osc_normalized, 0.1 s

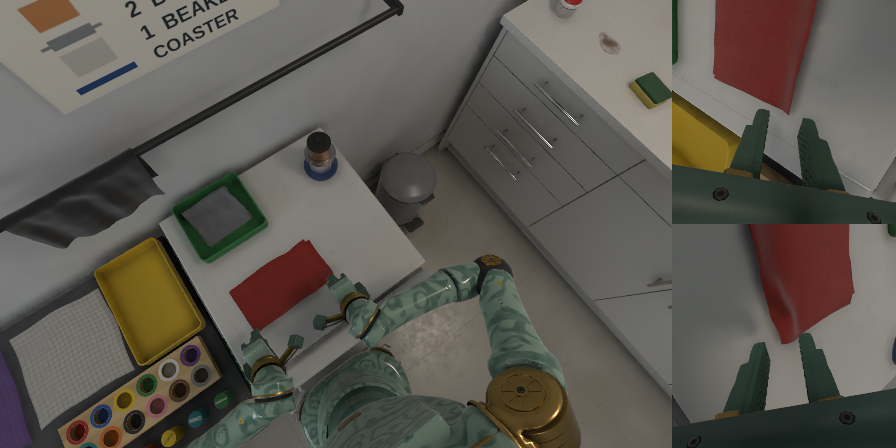R 410 -147 900, 58 -1 -81, 81 -1 58, 27. L 407 77 901, 57 -1 -82, -82 0 -57, 27. Base. Camera 307 -72 1795, 25 -18 -95, -58 -82 0

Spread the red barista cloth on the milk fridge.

[0.019, 0.001, 0.048, -0.005, 0.106, 0.015, 0.51, 0.013, -0.004, 0.049, -0.007, 0.095, 0.014, 0.52, 0.000, 0.000, 0.000]
